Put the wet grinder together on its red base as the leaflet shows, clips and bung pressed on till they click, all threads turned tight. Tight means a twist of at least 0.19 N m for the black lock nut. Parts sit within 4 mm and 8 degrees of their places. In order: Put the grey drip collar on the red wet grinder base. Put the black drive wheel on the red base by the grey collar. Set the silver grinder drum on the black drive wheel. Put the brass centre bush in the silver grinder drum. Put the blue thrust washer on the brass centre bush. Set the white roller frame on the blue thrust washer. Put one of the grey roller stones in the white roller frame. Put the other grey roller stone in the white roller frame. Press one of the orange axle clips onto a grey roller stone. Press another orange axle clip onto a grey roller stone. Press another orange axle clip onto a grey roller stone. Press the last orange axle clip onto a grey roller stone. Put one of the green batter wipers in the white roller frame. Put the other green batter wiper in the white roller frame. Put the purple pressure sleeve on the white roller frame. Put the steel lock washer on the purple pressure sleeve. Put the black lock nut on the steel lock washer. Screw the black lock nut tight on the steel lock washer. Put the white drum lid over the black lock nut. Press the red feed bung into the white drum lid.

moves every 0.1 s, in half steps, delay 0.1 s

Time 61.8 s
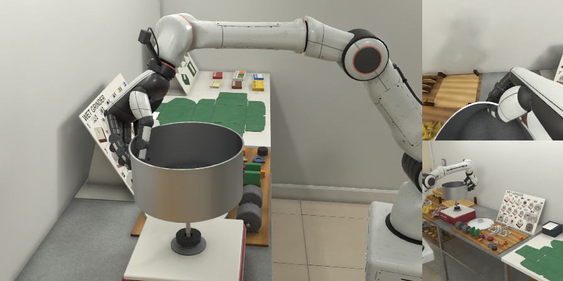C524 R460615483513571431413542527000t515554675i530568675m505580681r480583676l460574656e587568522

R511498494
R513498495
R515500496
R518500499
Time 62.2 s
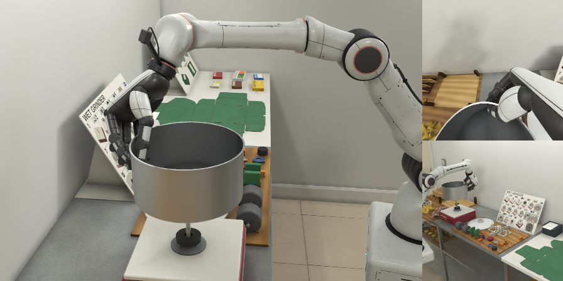C524 R460614483513572432413541527000t515554675i530568675m505580681r480583676l460574656e587567522

R516502503
R513502506
R509502504
R505502503
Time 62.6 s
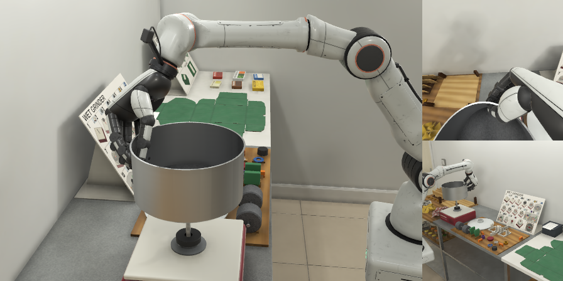C524 R460614483513572431413541527000t515554675i530568675m505580681r480583676l460574656e588567522

R504500500
R503500497
R504492495t511534487i498491496
R506490496
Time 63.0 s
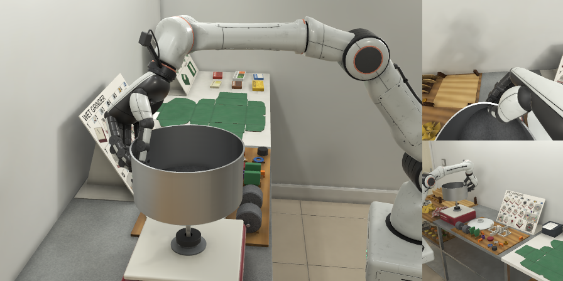C524 R460616483513571431413542527000t514554675i530568675m505580681r480584677l460574656e587568522

R511490496
R513492500
R512494503
R508494506
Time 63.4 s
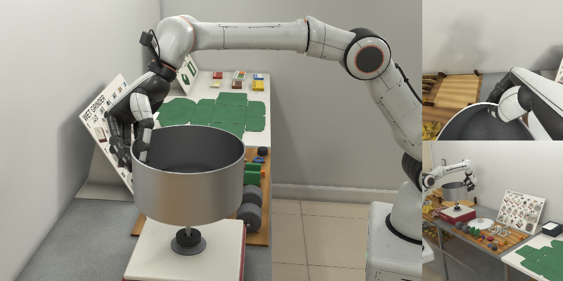C524 R460615482513572432413541527000t514554675i529568675m505580681r480584677l460575656e588567522

R508498506
hold
R507498503
hold
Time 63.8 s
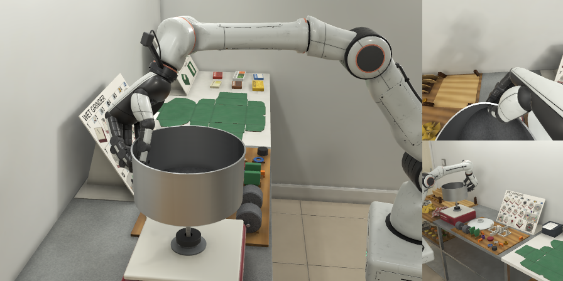C524 R460616483512572431413541527000t514554675i529568675m505580681r480584677l460575656e588567522

hold
hold
R508506502
R508520502
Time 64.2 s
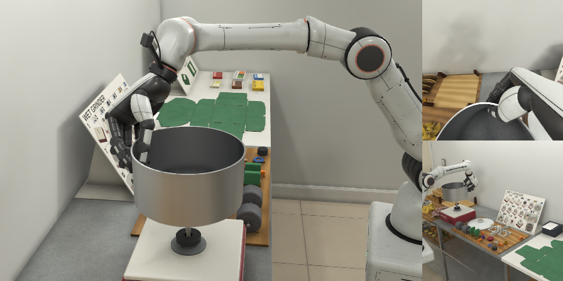C524 R460616483512572431413541527000t514554675i529568675m505580681r480584677l460575656e588567522

R507534503
R507540503
R505542503
R505542503
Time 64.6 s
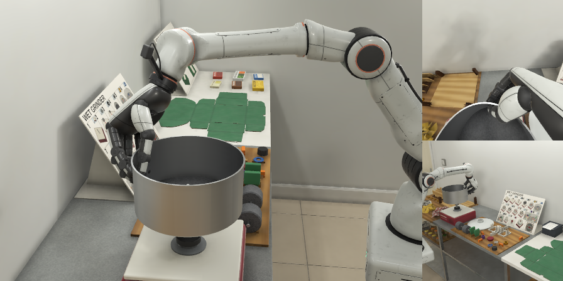C524 R460625483513571431413541527000t514554675i529568675m505580681r480584677l460575656e588567522

R505542503
R505540503
R505536503
R505530503
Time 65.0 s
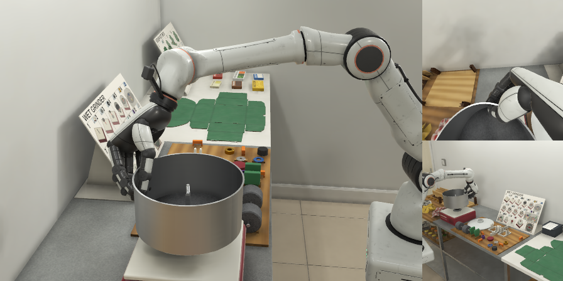C524 R460636483513571431413541527000t514554675i529568675m505580681r480584677l460575656e587567522

R505520504
R505510503
R505500503
hold
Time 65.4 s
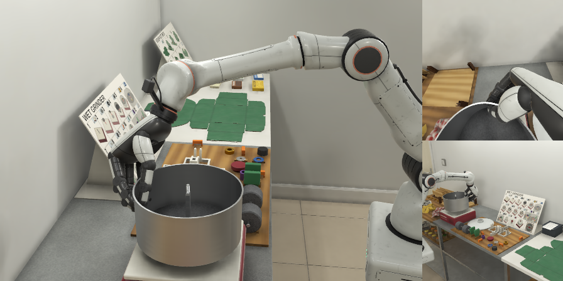C524 R460640483513571431413542527000t514554675i529568675m505580681r480584677l460574656e586568522

hold
R507506499499500502500t508526491i500493497m501487494r502490496l501498499
Rt503509498i500498499m500496498r501496499l500499500
Rt500499500i500501500m500502500r500502500l500501500
